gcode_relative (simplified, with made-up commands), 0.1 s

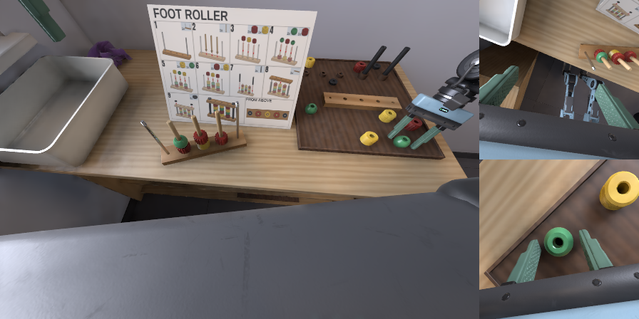R 434 -543 789, -32 29 -91, 66 75 1, 56. L 498 295 1085, -9 0 -100, 0 -100 0, 110. Base. Head -6 63. Camera 203 -6 1204, 45 -4 -89, -10 -100 0

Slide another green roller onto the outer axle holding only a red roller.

T1 G91 G1 X-0.1 Y-0.2 Z-0.7 A0.0 B0.0 C0.0 S32.3
